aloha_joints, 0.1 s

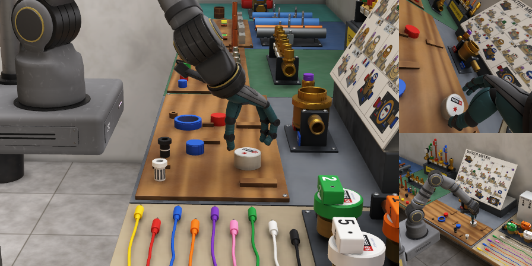R joints 23 27 -17 112 65 47 -116, 442 -169 875, 0 0 -100, 87 49 0, 57, tips 13 5 105, 20 74 105, 5 74 105. Torso joints 532. Base. Camera 389 -1261 1264, -3 95 -32, 100 3 0
[0.396, 0.475, -0.305, 1.959, 1.139, 0.819, -2.027, 0.71, 0.013, 0.005, 0.105, 0.020, 0.074, 0.105, 0.005, 0.074, 0.105, 0.532, 0.000, 0.000, 0.000]

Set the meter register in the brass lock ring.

[0.407, 0.518, -0.284, 1.966, 1.185, 0.782, -2.079, 0.66, 0.013, 0.007, 0.105, 0.020, 0.070, 0.105, 0.005, 0.071, 0.105, 0.532, 0.000, 0.000, 0.000]
